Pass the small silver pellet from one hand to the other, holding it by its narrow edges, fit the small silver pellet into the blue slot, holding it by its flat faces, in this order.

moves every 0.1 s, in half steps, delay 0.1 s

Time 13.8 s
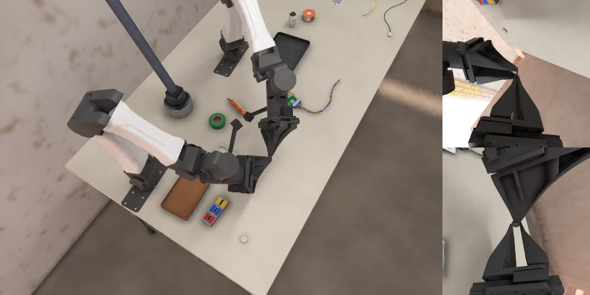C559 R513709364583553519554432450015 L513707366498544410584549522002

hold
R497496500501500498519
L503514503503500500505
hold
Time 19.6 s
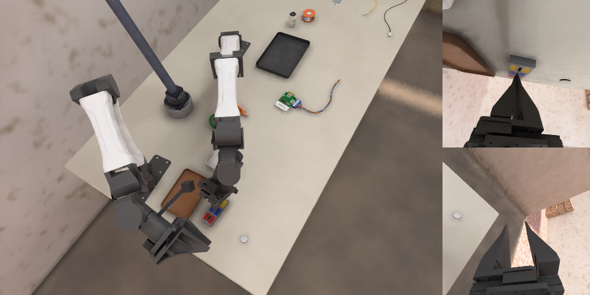C559 R472692300575540447498421439034 L469733338456570444581504441001

L498530509
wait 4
L498514506504500501500
L497498503502500501521
L496496502
hold
hold
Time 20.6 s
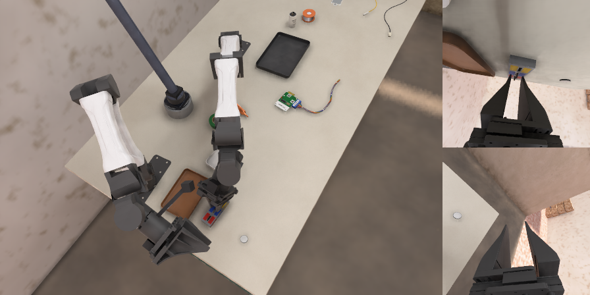C559 R472692300575540447498421439034 L469733339456571444581504441022

L498494499
L497488503
L495476509
L501454521
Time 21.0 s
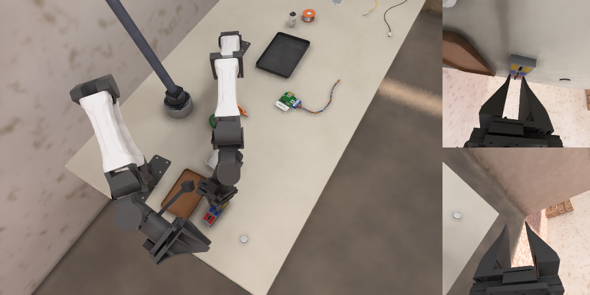C559 R472692300575540447498421439034 L469732339456571444581504441022

L505428535
L505404558
L506394572
L505410576
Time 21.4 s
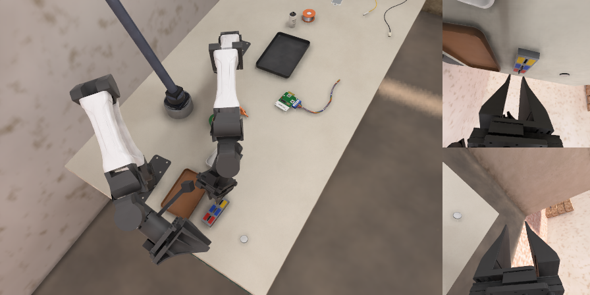C559 R472692300575540447498421439034 L470725344456571445581505442022

L507434565
L506464543
L504484524
hold
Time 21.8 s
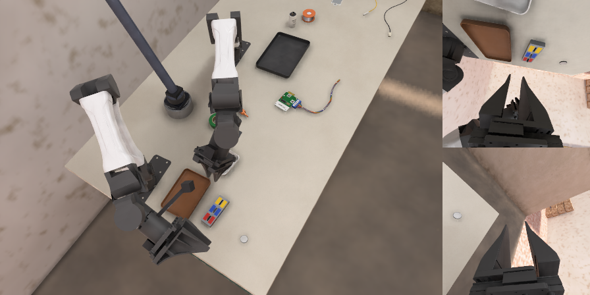C559 R472692300575540447498421439034 L471713355456571445581505442022

hold
hold
hold
hold
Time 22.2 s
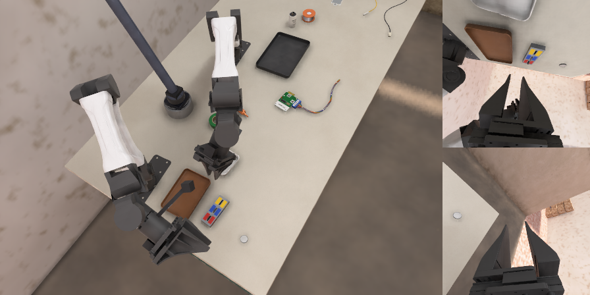C559 R472692300575540447498421439034 L471714356456572446581505442022

hold
hold
hold
hold
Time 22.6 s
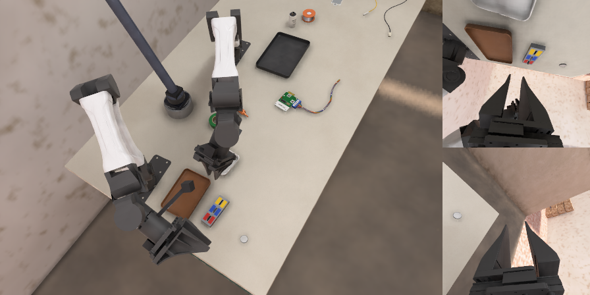C559 R472692300575540447498421439034 L471714356456572446581505442022

hold
hold
hold
hold
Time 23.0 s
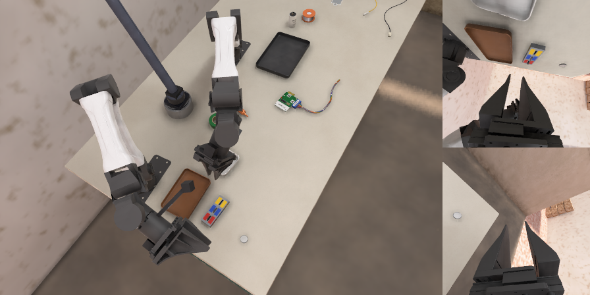C559 R472692300575540447498421439034 L471714356456572446581505442022

done
